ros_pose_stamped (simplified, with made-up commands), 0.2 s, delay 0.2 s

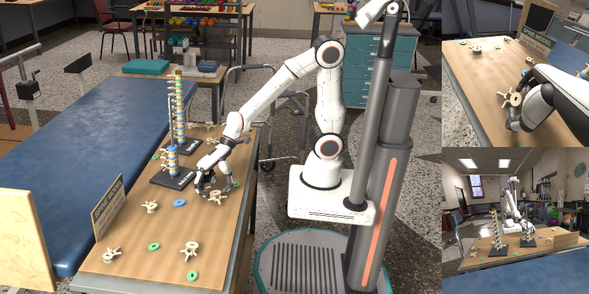R 461 219 26, -18 30 -94, 87 50 0, 31, tips 22 30 158, 23 103 160, 9 62 105, -14 57 94, -30 55 84. Base. Camera 225 1431 903, 15 -87 -48, -98 -18 0
pose: {position: {x: 0.4606, y: 0.2189, z: 0.0263}, orientation: {x: -0.494, y: -0.852, z: -0.086, w: 0.154}}
gripper: {position: 0.0312}
thumb: {thumb_x: 0.0224, thumb_y: 0.0299, thumb_z: 0.1585}
index: {index_x: 0.0226, index_y: 0.1032, index_z: 0.1602}
middle: {middle_x: 0.0089, middle_y: 0.0616, middle_z: 0.1055}
ring: {ring_x: -0.0138, ring_y: 0.0574, ring_z: 0.0936}
little: {little_x: -0.0305, little_y: 0.0553, little_z: 0.0844}
base: {forward: 0.0000, left: 0.0000, turn_left: 0.000}

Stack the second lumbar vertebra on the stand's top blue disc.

pose: {position: {x: 0.4601, y: 0.2185, z: 0.0182}, orientation: {x: -0.495, y: -0.851, z: -0.088, w: 0.153}}
gripper: {position: 0.0242}
thumb: {thumb_x: 0.0228, thumb_y: 0.0332, thumb_z: 0.1558}
index: {index_x: 0.0236, index_y: 0.0984, index_z: 0.1564}
middle: {middle_x: 0.0089, middle_y: 0.0616, middle_z: 0.1053}
ring: {ring_x: -0.0139, ring_y: 0.0575, ring_z: 0.0934}
little: {little_x: -0.0302, little_y: 0.0553, little_z: 0.0844}
base: {forward: 0.0000, left: 0.0002, turn_left: 0.000}
